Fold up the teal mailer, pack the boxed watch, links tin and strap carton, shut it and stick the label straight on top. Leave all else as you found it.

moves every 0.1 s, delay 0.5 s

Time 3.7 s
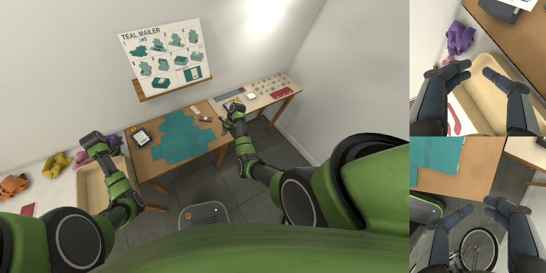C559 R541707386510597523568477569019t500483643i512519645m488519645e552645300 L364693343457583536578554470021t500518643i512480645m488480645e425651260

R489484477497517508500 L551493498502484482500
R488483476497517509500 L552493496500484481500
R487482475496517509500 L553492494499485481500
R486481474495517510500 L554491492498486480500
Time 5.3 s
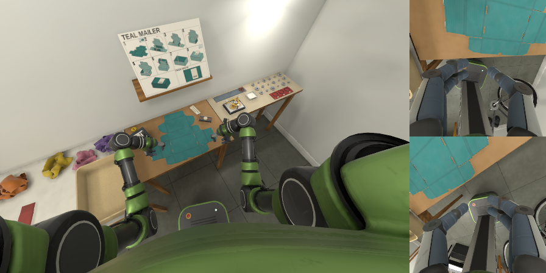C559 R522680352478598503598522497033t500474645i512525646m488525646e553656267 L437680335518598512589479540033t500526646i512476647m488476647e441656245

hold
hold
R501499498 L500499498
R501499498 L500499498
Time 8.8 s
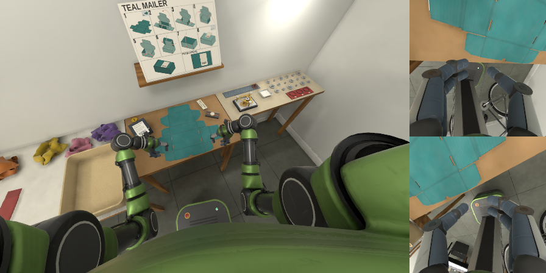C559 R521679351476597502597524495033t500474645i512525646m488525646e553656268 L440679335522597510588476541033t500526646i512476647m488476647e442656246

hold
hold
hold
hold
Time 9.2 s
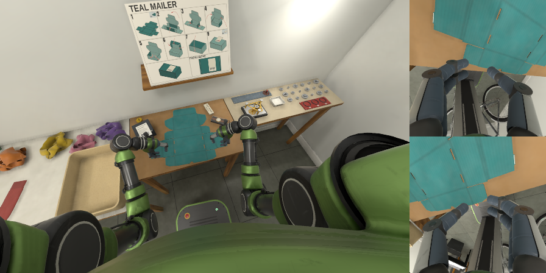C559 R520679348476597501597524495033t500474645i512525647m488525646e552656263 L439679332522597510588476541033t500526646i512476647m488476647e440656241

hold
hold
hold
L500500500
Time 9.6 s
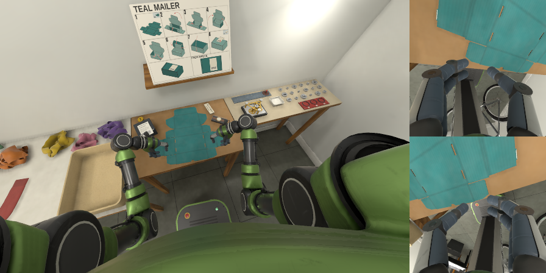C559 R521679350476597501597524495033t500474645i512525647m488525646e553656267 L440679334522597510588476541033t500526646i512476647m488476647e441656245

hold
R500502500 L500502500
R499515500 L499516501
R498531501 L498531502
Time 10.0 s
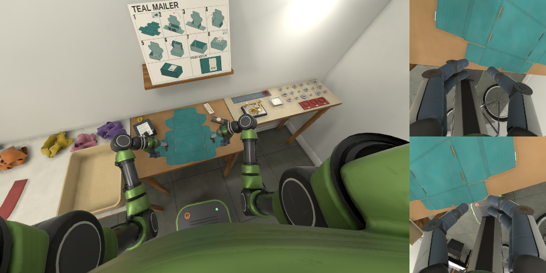C559 R521679350476597501597524495033t500474645i512525647m488525646e553656266 L439679334522597510588476541033t500526646i512476647m488476647e441656244

R497544503 L497544504
R496548504500501500500 L497548506
R497548504 L497548505
R498544502 L498544504
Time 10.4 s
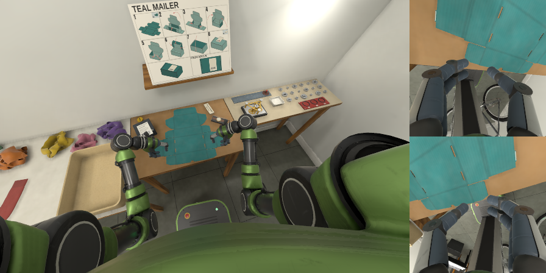C559 R521680350476597501597524495033t500474645i512525646m488525646e553656266 L439680334522597510588476541033t500526646i512476647m488476647e441656244

R499530501 L499530501
L499515500
hold
hold
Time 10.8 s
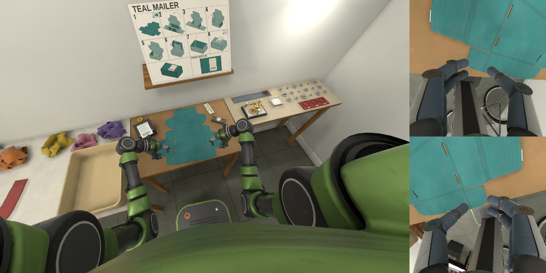C559 R520692351476597501597524495033t500474645i512525647m488525646e553656265 L439692336522597510588476541033t500526646i512476647m488476647e442656244

hold
hold
hold
L501499500
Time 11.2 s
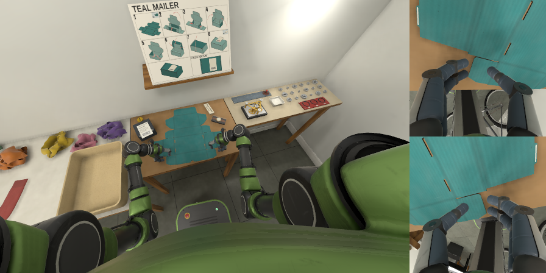C559 R519704352476597501597524494033t500474645i512525647m488525646e553656264 L438704336522597510588476541033t500526646i512476647m488476647e442656243

R500499500
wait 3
R498506499 L502506500
R495511498 L505511500
R492512498 L508512501
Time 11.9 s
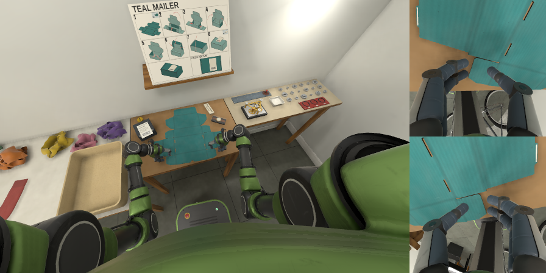C559 R519704352476597501597524494033t500474645i512525646m488525646e553656264 L438704337522597510588476541033t500526646i512476647m488476647e442656243

R491508497 L510508501
R491504497 L510504501
R491501497 L510501500
R493498498500500499500 L508500500500500501500
R495496498500500497500 L506498500499500502500
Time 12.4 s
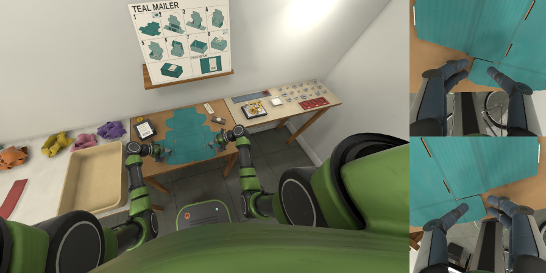C559 R519705352476597501597524494033t500474645i512525646m488525646e553656264 L439706337522597510588476541033t500526646i512476647m488476647e442656244

R495494498499500492500m500496500 L506495500496500507500
R493491498499500486500m500494499 L508492500494500512500m500505499
R491488498499500481500m500493499 L510488501492500517500m500507499
R489486498499500478500m500491498 L511487502491500520500
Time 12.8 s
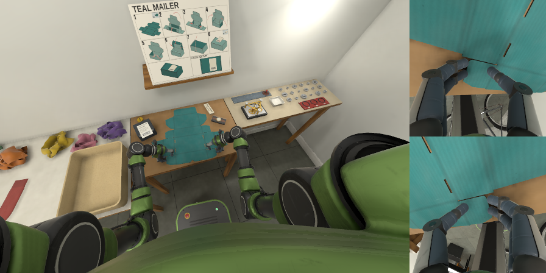C559 R516707352476597501597524495034t500474645i512525646m488526646e553656264 L441707338522597510588476541034t500526646i512475647m488474647e442656244

R487486498499500477500m500490498 L513487502491500521500m500510498
R485487497499501478500m500488498 L515488502491500521500m500511498
R485489497499501480500m500487497 L515488503492499518500m500513497
R488490497499501485500m500486497 L513489502494499514500i500502499m500514497
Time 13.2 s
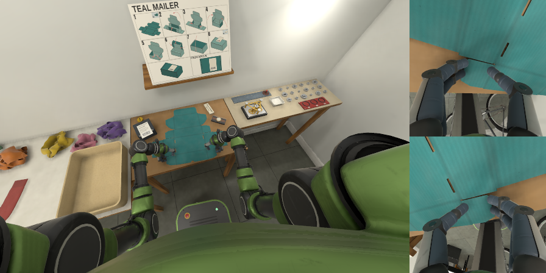C559 R514706351484599500599516495036t500474645i512525646m488530648e552656264 L443706338514599506590484541036t500526646i512475647m488470648e442656244

R500488499500500497500i500498500m500485496 L499484499499499503500i500503499m500515496
R515486502501500510500i500499500m500499500 L487480496504500491500i500501500m500501500
R530499504501500519500m500505501 L500484498508500483500m500495501
R536517504501500523500m500507502 L525495502509500479500m500493502
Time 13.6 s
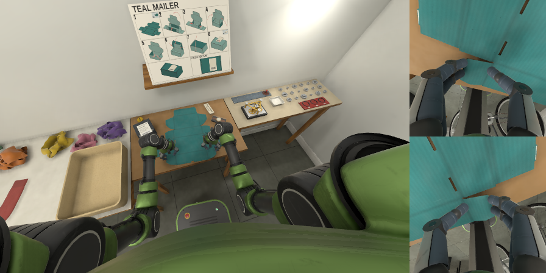C559 R511702351511599499599489495037t500474645i512526647m488531648e549655269 L446702339490599496591511541038t500526646i512474647m488469648e443655248

R529528503501500523500 L545509506510500479500
R517528501502500523500 L549520508509500479500
R504518500502500522500 L543527507509500480500
R498509498502500520500 L535528505508500482500
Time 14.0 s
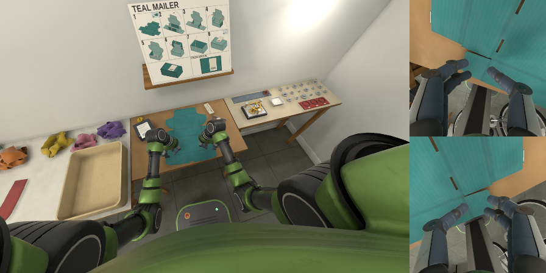C559 R510698350518598499598482495030t500474645i512525647m488518645e548655270 L447697338483598493589518541030t500526646i512476646m488482645e444655250

R497502498501500514500 L523524502506499488500
L512516501
L505508500
L502505499i500499500
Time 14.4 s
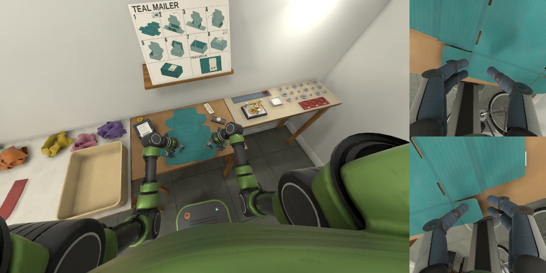C559 R519705352491600500599509495033t500474645i512525647m488524647e552656266 L458699341507600503591492541033t500526646i512475647m488475647e444656246

R500500500
hold
hold
hold
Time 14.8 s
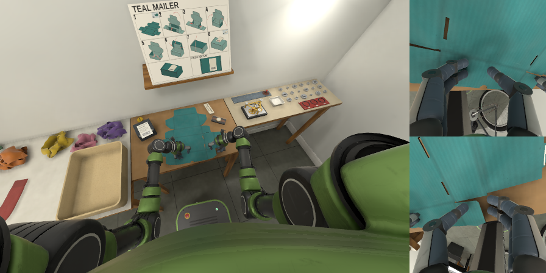C559 R518707352473596501596527495033t500474645i512525647m488525647e553656264 L468707343523597511588475541033t500526646i512476647m488475646e444656243

R496500498 Li500498501
R493500496500501501500
R492500496 Lm500499502
R494499497500501503500
R497495498501500506500
R498491498501500511500 Li500498502
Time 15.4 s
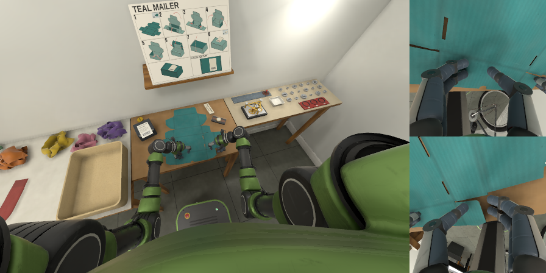C559 R518707352473596501596527495033t500474645i512525647m488525647e553656264 L468707343523597511588475541033t500526646i512476646m488475646e444656244

R498487498501500514500
R496485498501500516500
R491484497501500516500
R485484496501500514500m500498499 Lm500499501
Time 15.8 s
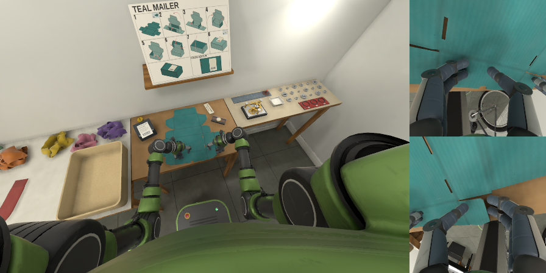C559 R516707351471596502595529494034t500474645i512525647m488526647e553656263 L468707343523597511588475541033t500526646i512475646m488475646e444656244

R479486495 Li500497501
R475489495m500497499
R474493495
R474497494500500501500m500497500
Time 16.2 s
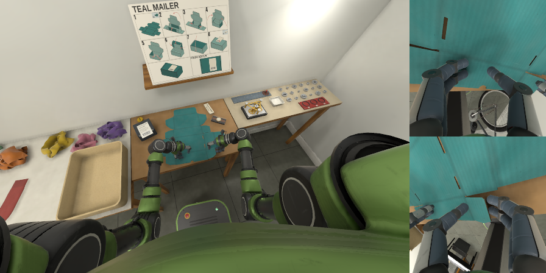C559 R514703351456590503590544495034t500474645i512525647m488526647e553656262 L468706343523597511588475541033t500526646i512475647m488475647e444656244

R475500494500500502500m500497500
R476503495500500503500m500497500
R478505495500500504500 Lm500498501
R480508496500500505500 L500503498
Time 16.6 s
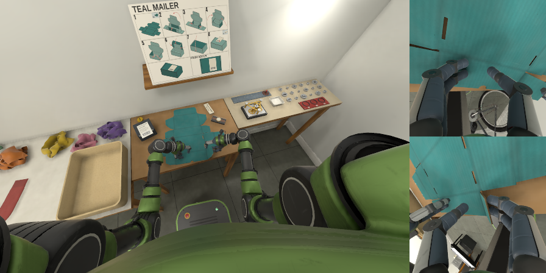C559 R508698350448585503585553495034t500474645i512525647m488526646e553656261 L468706343523597511588475541033t500526646i512475647m488475647e444656244

R483510496501500506500 L497494497500501499500
R485513496501500506500 L491483495i500497500
R489514497501500505500m500499500 L475474493499501501500m500499501
R492513497500500504500 L458471490499500503500i500501500m500501500
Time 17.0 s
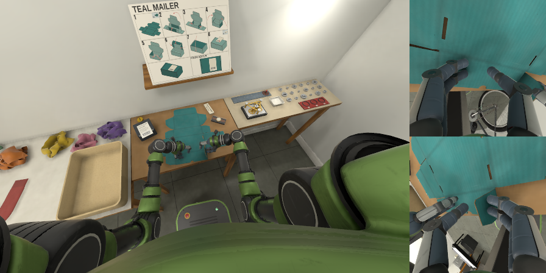C559 R500698348446584503584554495033t500474645i512525647m488525646e553656260 L468707343523597511588475541033t500526646i512475647m488475647e444656244

R495509498m500501501 L445480489498500505500i500502500m500501499
Rm500502500 L439492488497500506500m500501499
Ri500502501 L441508489497500506500
Rm500504501 L447520490497500505500
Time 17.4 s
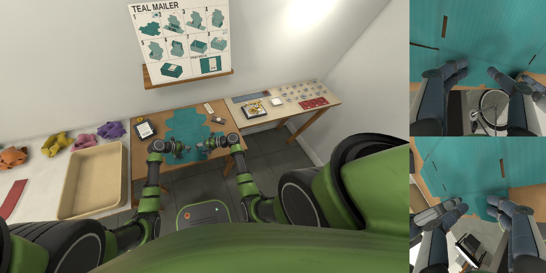C559 R493701346441581503581559495033t500474645i512525647m488523646e553656259 L467705342523597511588474540035t500526646i512473647m488474647e444656243

L465528493498500504500
Ri500503501m500505501 L483530496499500502500
L496522498502500497500
Ri500504501m500506501 L500511499504500492500
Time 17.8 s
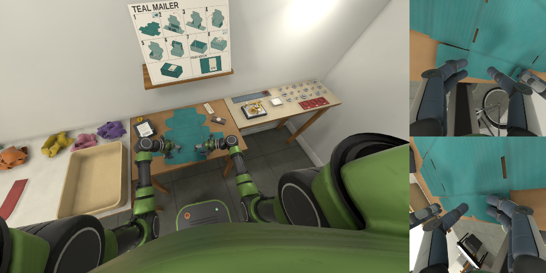C559 R491704346439579503579562495031t500474645i512523646m488522646e552656260 L448698339518598509589480541034t500526646i512474647m488475647e442656244

Rm500506502 L503501499505500490500
Rm500506502 L505500500505500489500
R500503498i500504501m500507502 L505500500
hold
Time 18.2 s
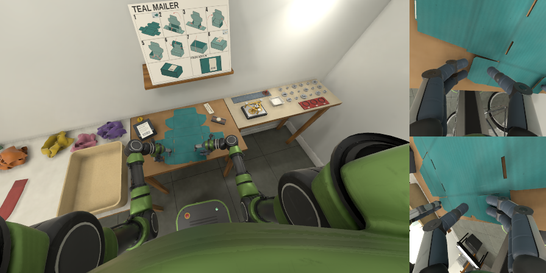C559 R491704346439579504579561495032t500474645i512523646m488522646e553656260 L437706337515599507590484541034t500526646i512475647m488475647e442656244

hold
Ri500505502m500508502
Lm500501500
hold
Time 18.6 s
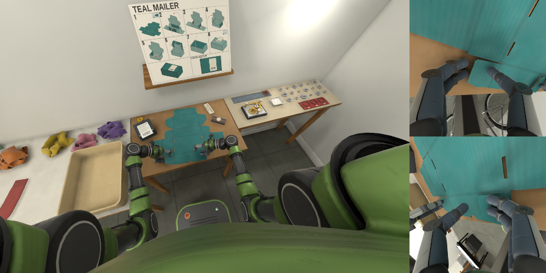C559 R491704347439579504579561495032t500474645i512524646m488523646e553656260 L438707337525596512587472540034t500526646i512475647m488475646e441656244

Rm500509502 L503501501500501499500
L503500503500502499500
Ri500506501m500510502 L503498504501502497500
L503494503503502494500m500502501
Ri500506502 L503489501505501490500
Rm500511503 L503485500506500487500m500504500
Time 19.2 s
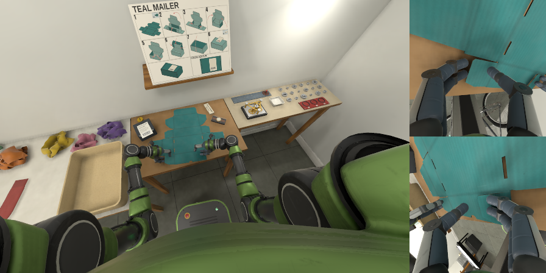C559 R491704347439579504579561495032t500474645i512524646m488523646e553656260 L438707337527595513587470540034t500526646i512475647m488474646e441656244

L504483499506500485500
Ri500507502 L506483499506500485500
Rm500511502 L511485500505500488500m500503499
Rm500512502 L516487501504500492500
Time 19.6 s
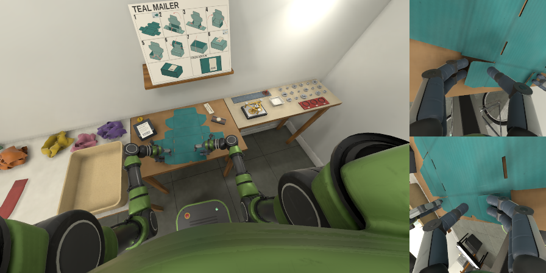C559 R491704346439579504579562495032t500474645i512524646m488523646e553656260 L439706338531594514586466537035t500526646i512475647m488473647e441656245

L522490502502500496500
Ri500507501 L526494503500500499500
L527497504m500502499
Rm500513502 L526500504
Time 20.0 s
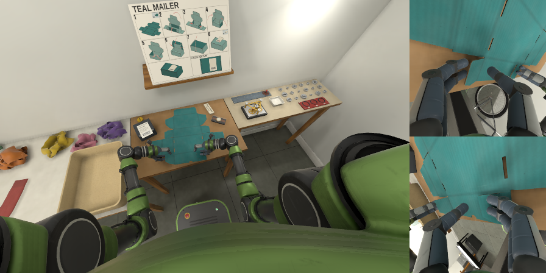C559 R491704346439579504579562495033t500474645i512524647m488524647e553656260 L441700338548585521578448534034t500526646i512475647m488475647e440656244

L524503504
L522504503
L521506503501500499500
Rm500513502 L520508502502500498500m500500501
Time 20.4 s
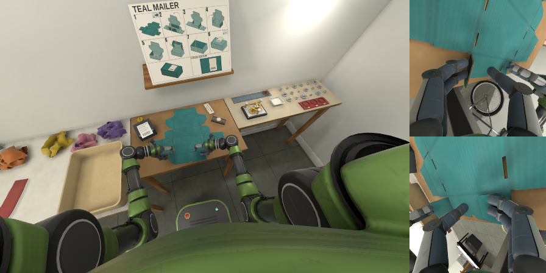C559 R491704346439579504579562495033t500474645i512525647m488524646e553656260 L449697339550584522577445533033t500526646i512475647m488476647e442656243

L518510502502500496500
Rm500514502 L515512501502500495500
L512512502502500495500m500500499
L509514501502500496500
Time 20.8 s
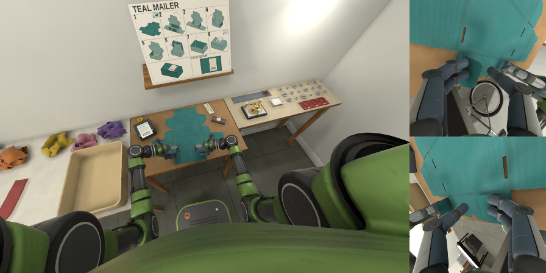C559 R491704346438579504579562495033t500474645i512525647m488524646e553656260 L457698341550584521577445533033t500526646i512475647m488476646e443656241

L507511500502500497500m500499500
L504507500
Rm500514502 Lm500498501
Li500497501m500496502
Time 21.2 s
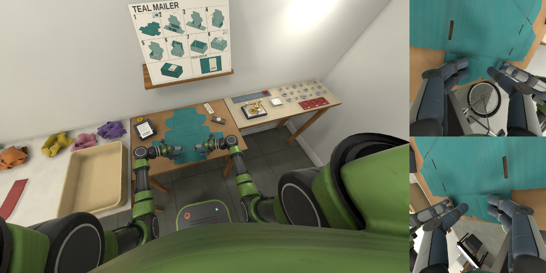C559 R491704346438579504579562495033t500474645i512525647m488524646e553656260 L462702341554581523575442532033t500526646i512475647m488476647e443656241

Li500496501
Rm500514503 Lm500495502
R502504498 L503504499i500495501m500494502
R506504498 L508504498500499499500m500493503
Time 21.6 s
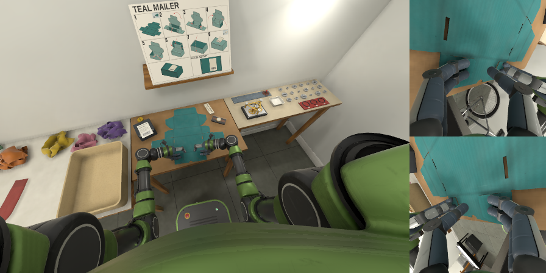C559 R491704347438579504579562496034t500474645i512525647m488525646e553656260 L463704342556579525573439531031t500526646i512478646m488478645e443656242

R512504497 L513504497i500494502
R516504496500499500500m500515502 L518504495m500492503
R518504496 L521505494i500494502
R519504496i500505501 L522506494499499499500m500491503
R518503496500499500500i500504501m500514502 L521506494m500490503
R513503497 L516507495i500493502
Ri500502500m500512502 Lm500489503
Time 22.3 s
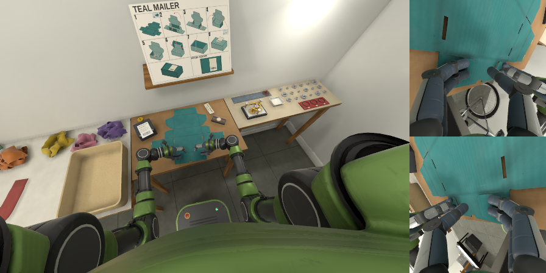C559 R493704346438579504579562495034t500474645i512526647m488525647e553656259 L465704342556579525573439531031t500526646i512477646m488478646e444656240

Li500491503
Ri500501500m500510502 L504507497m500489502
Ri500499500
Ri500497500 Li500491502
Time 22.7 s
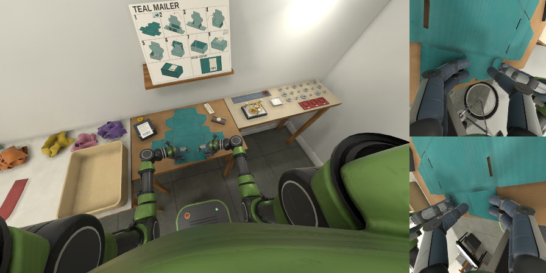C559 R499704345438578503578562497036t500474645i512528647m488527647e553656259 L471703341555579526573439532031t500526646i512478646m488477646e445656238

R494496502500501498500i500496500m500509502 L494501500499500499500i500490502
R480485507500503497500i500496499 L477490505499501501500
R475478519500504496500m500507501 L465482519499501502500m500489501
R481477535m500500499 L463480537499501502500m500494501
R496483548500502497500m500492498 L468484551500500504500m500505499
